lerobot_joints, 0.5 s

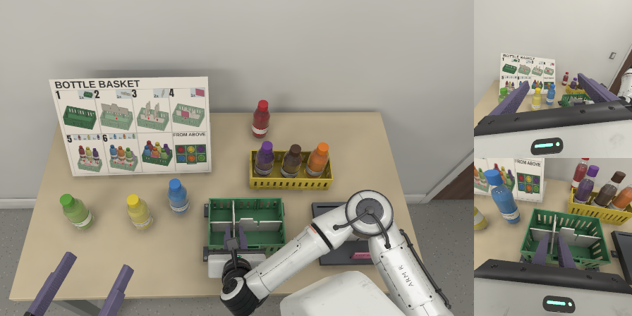R joints 98 -9 -107 107 -129 99 126, 448 70 871, 76 -9 -65, -12 -99 -1, 22. L joints -15 30 78 143 -72 77 3, 335 354 1105, 89 -44 -7, -40 -86 33, 128. Torso joints 277. Base. Camera 112 141 1812, 51 -10 -85, -15 -99 3
{"right_j1.pos": 97.8, "right_j2.pos": -9.0, "right_j3.pos": -106.7, "right_j4.pos": 106.8, "right_j5.pos": -129.0, "right_j6.pos": 98.9, "right_j7.pos": 125.6, "right_grip.pos": 17, "left_j1.pos": -14.5, "left_j2.pos": 30.1, "left_j3.pos": 77.6, "left_j4.pos": 142.6, "left_j5.pos": -72.1, "left_j6.pos": 77.3, "left_j7.pos": 3.1, "left_grip.pos": 100, "t1.pos": 277.4, "forward.pos": 0.0, "left.pos": 0.0, "turn_left.pos": 0.0}

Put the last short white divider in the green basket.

{"right_j1.pos": 99.0, "right_j2.pos": -8.9, "right_j3.pos": -104.4, "right_j4.pos": 107.9, "right_j5.pos": -127.2, "right_j6.pos": 100.4, "right_j7.pos": 125.2, "right_grip.pos": 17, "left_j1.pos": -14.2, "left_j2.pos": 30.7, "left_j3.pos": 74.0, "left_j4.pos": 143.1, "left_j5.pos": -73.7, "left_j6.pos": 75.9, "left_j7.pos": 3.1, "left_grip.pos": 69, "t1.pos": 277.5, "forward.pos": 0.0, "left.pos": 0.0, "turn_left.pos": 0.0}
